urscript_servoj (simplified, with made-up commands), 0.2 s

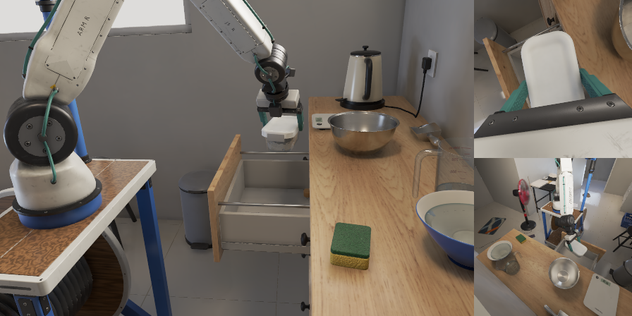R joints -36 28 112 48 26 -83, 699 400 313, 10 48 -87, 98 -20 0, 97. Camera 765 -697 663, -17 91 -38, 98 17 -5
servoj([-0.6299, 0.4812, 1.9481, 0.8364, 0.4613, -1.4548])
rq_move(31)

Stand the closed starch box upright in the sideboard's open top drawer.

servoj([-0.6433, 0.5749, 1.9308, 0.9632, 0.4720, -1.7018])
rq_move(60)
